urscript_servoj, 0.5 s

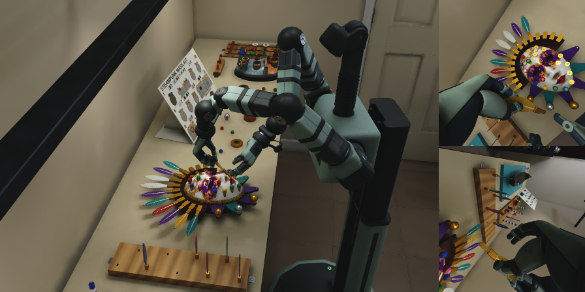R joints 155 -5 59 134 38 30 -46, 418 48 246, 74 -19 -64, 26 97 1, 44, tips 13 11 105, 20 68 105, 5 67 105, -8 34 55. L joints 138 -4 44 75 52 -56 -26, 485 29 266, -54 14 -83, -80 21 56, 0, tips 13 -34 104, 18 -45 105, 4 -42 105, -11 -38 103. Torso joints 768. Base. Camera 539 1292 1249, -5 -81 -59, -100 7 -1
servoj([2.7108, -0.0800, 1.0216, 2.3305, 0.6577, 0.5174, -0.8007]) # right
rq_move(115) # right
set_thumb([0.013, 0.011, 0.105]) # right
set_index([0.020, 0.068, 0.105]) # right
set_middle([0.005, 0.067, 0.105]) # right
set_ring([-0.008, 0.034, 0.055]) # right
servoj([2.4170, -0.0631, 0.7630, 1.3074, 0.9154, -0.9733, -0.4526]) # left
rq_move(255) # left
set_thumb([0.013, -0.034, 0.104]) # left
set_index([0.018, -0.045, 0.105]) # left
set_middle([0.004, -0.042, 0.105]) # left
set_ring([-0.011, -0.038, 0.103]) # left
set_torso([0.768])
set_base([0.000, 0.000, 0.0000])

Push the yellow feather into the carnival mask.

servoj([2.7015, -0.0849, 1.0183, 2.3142, 0.6533, 0.5107, -0.8120]) # right
rq_move(116) # right
set_index([0.020, 0.068, 0.106]) # right
servoj([2.4105, -0.0615, 0.7539, 1.2987, 0.9113, -0.9764, -0.4609]) # left
set_thumb([0.012, -0.045, 0.101]) # left
set_index([0.017, -0.039, 0.103]) # left
set_middle([0.004, -0.038, 0.103]) # left
set_ring([-0.011, -0.039, 0.102]) # left
set_base([-0.035, -0.044, 0.0317])
